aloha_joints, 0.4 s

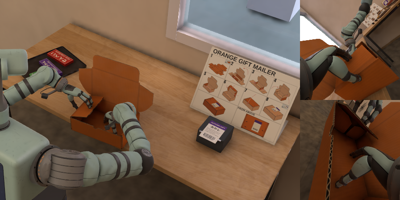R joints 62 33 -57 78 86 -57 0, 557 -29 12, 2 3 -100, 46 89 3, 81, tips 12 -11 103, 18 88 105, 3 91 105. L joints 38 31 -17 88 114 -76 -36, 527 94 93, 11 -48 -87, -19 85 -50, 57, tips 12 -3 104, 18 -73 106, 4 -73 105. Torso joints 234. Base. Camera -512 -821 1323, 66 38 -65, 54 -84 6
[0.662, 0.546, -0.290, 1.527, 1.987, -1.330, -0.625, 0.71, 0.012, -0.003, 0.104, 0.018, -0.073, 0.106, 0.004, -0.073, 0.105, 1.073, 0.576, -1.003, 1.357, 1.501, -0.990, 0.002, 1.00, 0.012, -0.011, 0.103, 0.018, 0.088, 0.105, 0.003, 0.091, 0.105, 0.234, 0.000, 0.000, 0.000]

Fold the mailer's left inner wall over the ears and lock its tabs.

[0.753, 0.559, -0.386, 1.443, 1.966, -1.419, -0.591, 0.82, 0.012, 0.000, 0.105, 0.018, -0.076, 0.105, 0.003, -0.079, 0.105, 1.073, 0.562, -1.011, 1.330, 1.508, -0.995, -0.009, 0.90, 0.015, -0.008, 0.104, 0.018, 0.089, 0.105, 0.003, 0.090, 0.106, 0.233, 0.000, 0.000, 0.000]
